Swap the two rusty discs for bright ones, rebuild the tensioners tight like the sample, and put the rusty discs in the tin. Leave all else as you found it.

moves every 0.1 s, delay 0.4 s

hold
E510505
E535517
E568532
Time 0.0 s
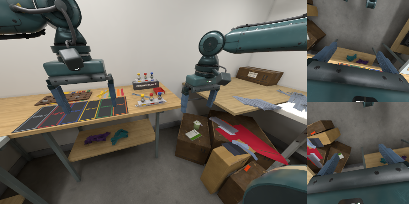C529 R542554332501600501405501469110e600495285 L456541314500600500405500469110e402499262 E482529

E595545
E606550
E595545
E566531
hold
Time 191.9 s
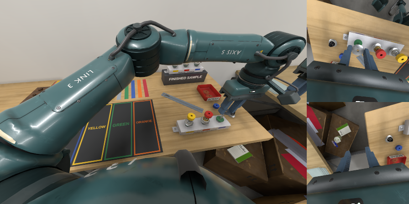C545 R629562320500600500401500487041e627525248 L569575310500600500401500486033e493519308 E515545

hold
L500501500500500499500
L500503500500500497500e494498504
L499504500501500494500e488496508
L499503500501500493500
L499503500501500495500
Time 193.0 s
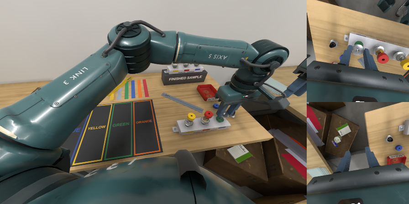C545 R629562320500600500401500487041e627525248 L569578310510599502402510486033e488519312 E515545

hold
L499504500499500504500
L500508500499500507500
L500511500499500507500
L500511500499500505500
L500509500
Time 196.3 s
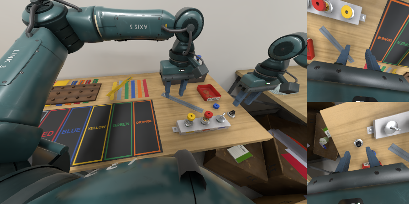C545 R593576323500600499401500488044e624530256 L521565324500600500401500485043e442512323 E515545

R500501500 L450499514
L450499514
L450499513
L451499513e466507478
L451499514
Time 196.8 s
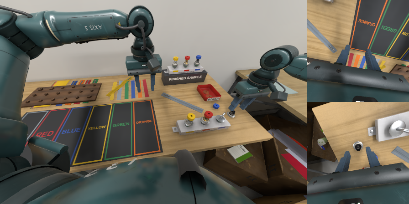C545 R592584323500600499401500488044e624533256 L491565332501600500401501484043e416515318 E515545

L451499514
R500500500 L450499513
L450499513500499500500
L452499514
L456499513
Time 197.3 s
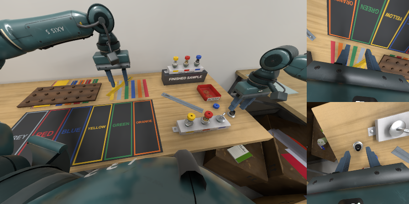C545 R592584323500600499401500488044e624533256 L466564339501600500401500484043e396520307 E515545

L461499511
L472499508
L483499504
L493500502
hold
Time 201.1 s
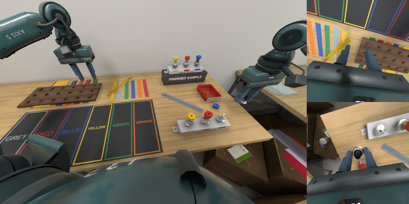C545 R588570321500600499401500487033e623527257 L428563350500600500401500483043e382527293 E515545

R482505491
R489508494
R494509497
R498506499
R500504500
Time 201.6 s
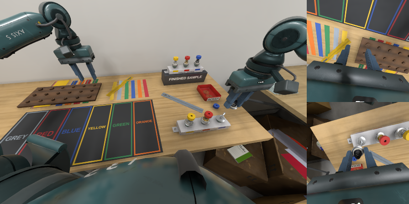C545 R571568311500600500401500487033e622525259 L428563350500600500401500483043e382527293 E515545

hold
hold
hold
R500503500
R500506500
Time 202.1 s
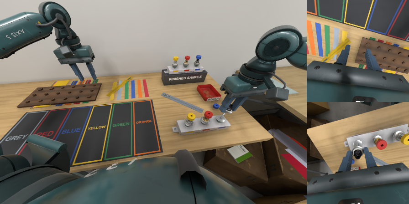C545 R569571310500600499401500488033e621526260 L428563350500600500401500483043e382527293 E515545

R500508500e501501499
R500507500e501498498
R501506500e501499498
R500505500e501502499
R500503500e501504500 L500499500
Re500500500
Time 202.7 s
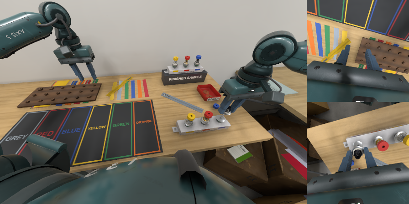C545 R569574310500600499401499488033e622527259 L428563350500600500401500483043e382527293 E515545

hold
hold
R500501500500500501500
R500503500500500503500
R501504500500500506500
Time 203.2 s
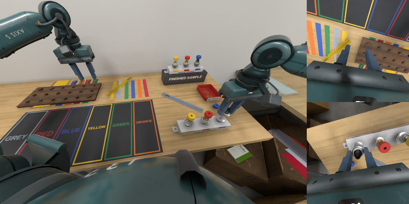C545 R569576310499600499401499488033e622527259 L428563350500600500401500483043e382527293 E515545

R501504500499500508500
R501504500
R501504500
R500505500500500500500
R500505500
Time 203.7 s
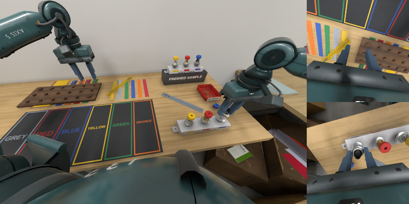C545 R569577310493600499401493487033e623528258 L428563350500600500401500483043e382527293 E515545

R501503500
R501501500
hold
hold
R500503500500500496500
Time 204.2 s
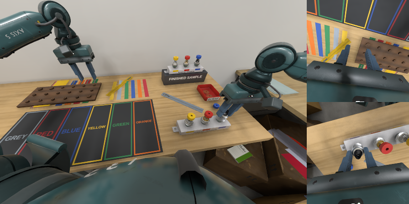C545 R569579310490599499401490488033e624530256 L428563350500600500401500483043e382527293 E515545

R500506500501500492500
R500508500501500493500
R499509500501500496500
R499508500
R500506500500500499510
R500503500
hold
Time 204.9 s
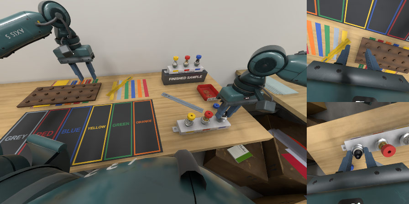C545 R569581310498600499401498487033e623530258 L428563350500600500401500483043e382527293 E515545

hold
hold
hold
R500494500
R500486500
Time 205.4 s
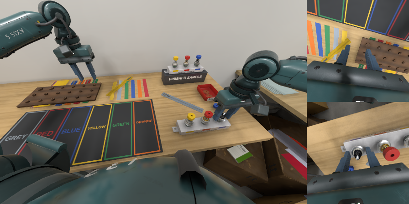C545 R569584310500600500401500488043e622531259 L428563350500600500401500483043e382527293 E515545

R500476501
R501469502500500500497
R504473509
R507482518
R512492530
R515499538e488497516
R516507539
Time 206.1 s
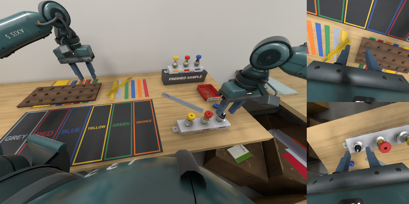C545 R569574311500600500401500488041e622527259 L428563350500600500401500483043e382527293 E515545

R514513535500500500500
R510524525
R506532516
R503531507
R501524502
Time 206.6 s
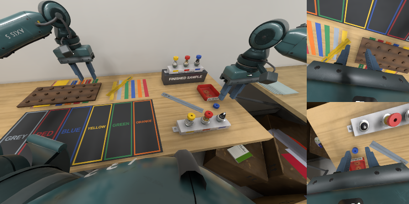C545 R576570327500600500401500488040e617525266 L428563350500600500401500483043e382527293 E515545

R500516500
R501509500
R500504500
R500502500
hold
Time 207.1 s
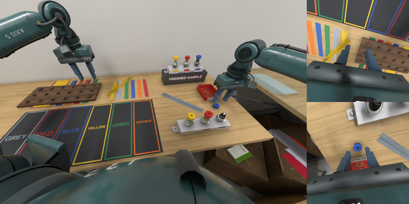C545 R579584335500600499401500488040e614532270 L428563350500600500401500483043e382527293 E515545

hold
hold
R500504500
R500508500
R500513500e500501500
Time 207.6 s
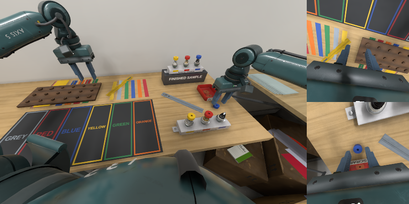C545 R579587335500600500401500488040e615533270 L428563350500600500401500483043e382527293 E515545

R500516499
R500512500
R501508500
hold
R500501500
R500500500500500500460
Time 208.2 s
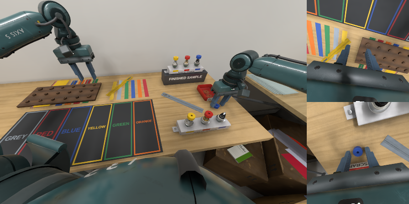C545 R579591335500600500401500488040e615535270 L428563350500600500401500483043e382527293 E515545

hold
hold
hold
hold
hold
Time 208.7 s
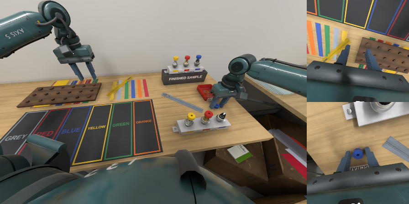C545 R580594335500600500401500488036e615536270 L428563350500600500401500483043e382527293 E515545

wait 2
R500495500
R500487500
R500475500
R500465500
R499459498
R497458494
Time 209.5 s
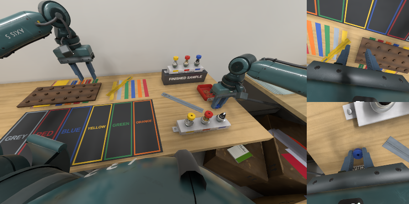C545 R580593335500600499401500488024e615535270 L428563350500600500401500483043e382527293 E515545

R494466486
R492476478e507487489
R488486469e510490485
R485493462500500500500
R485499462
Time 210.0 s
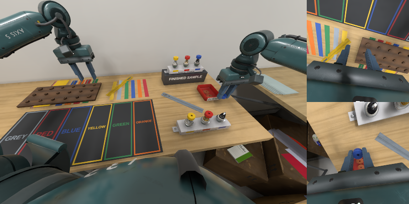C545 R579575333500600500401500488024e615528269 L428563350500600500401500483043e382527293 E515545

R487501468
R491506478
R495510488
R498510495
R499506499
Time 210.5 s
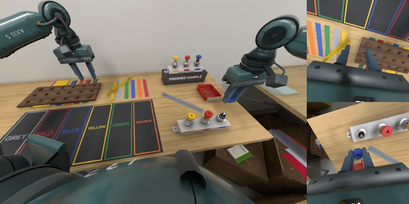C545 R572568317500600500401500487024e620524261 L428563350500600500401500483043e382527293 E515545

R500503500
R500502500
hold
hold
hold
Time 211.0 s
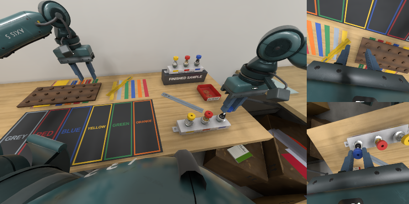C545 R569571310500600500401500488024e622526259 L428563350500600500401500483043e382527293 E515545

R500503500
R500506500
R500506500
R500505500
R500504500
R500504500
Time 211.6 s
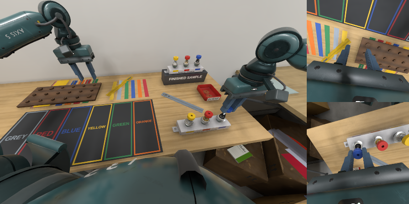C545 R569572310500600500401500487024e622527259 L428563350500600500401500483043e382527293 E515545

R500503500
R500502500
hold
hold
hold
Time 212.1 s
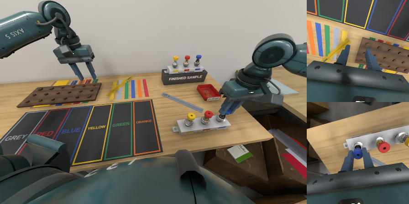C545 R569575310500600500401500488024e622528259 L428563350500600500401500483043e382527293 E515545

R500501500501523500500e500496499
R500501500501546500500
R500501500501554499500
R500501500501554499500
R500501500501554499500e500493498
R501500500501555499500
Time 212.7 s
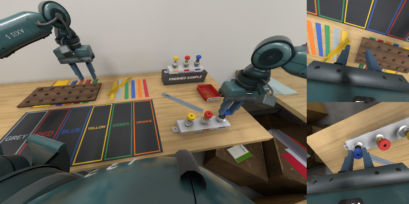C545 R569576310499600500401499511024e622528259 L428563350500600500401500483043e382527293 E515545

R501500500501555499500
R501500499501555499500
R501500499501555499500
R501500499501551499500e499493499
R501500499501532499500
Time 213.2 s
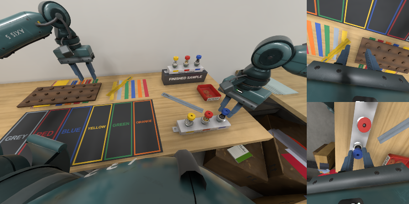C545 R569576310499600500458500591024e622525258 L428563350500600500401500483043e382527293 E515545

hold
hold
hold
R501500498500500499513
hold
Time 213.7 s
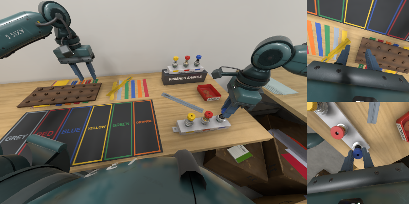C545 R569576310499600500535500594024e622523258 L428563350500600500401500483043e382527293 E515545

hold
hold
R500500501500488500500
R499500501500467500500
R499500501499452500500
R499500501499448501500
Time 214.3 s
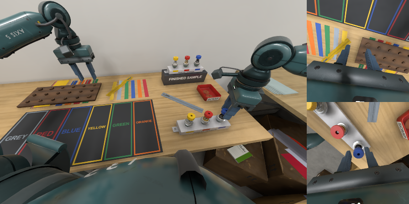C545 R569576310500600500536500593037e622523258 L428563350500600500401500483043e382527293 E515545

R500500501499448501500e500501500
R501500500499448500500
R500500500499448500500
R500500500499448500500
R500500500499448501500
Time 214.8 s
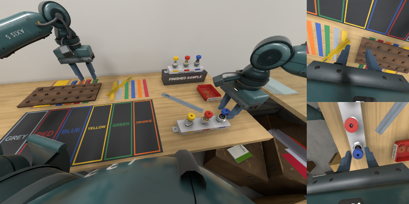C545 R569576310500600500475500597037e622525259 L428563350500600500401500483043e382527293 E515545

R500500500500448501500e500501500
R500501500500448500500
R500500500499448500500
R500500500499448500500
R500500500500448500500
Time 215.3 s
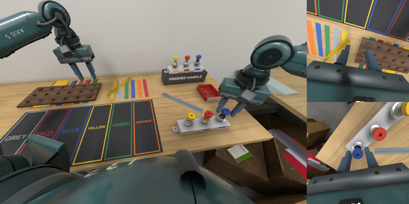C545 R569576310499600500406500533037e622527259 L428563350500600500401500483043e382527293 E515545

R500500500499448500500e500502501
R500500500499448500500
R500500500499447500500
R501501500499447500500e500501500
R500500500499448501500
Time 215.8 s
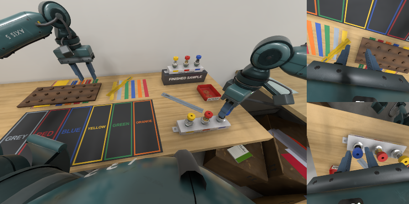C545 R569576310500600500414500448037e622529259 L428563350500600500401500483043e382527293 E515545

R500500500500448501500
R500500500500448500500
R500500500499448500500 L500500500
R500500500499448500500e500499500
R500500501500448501500
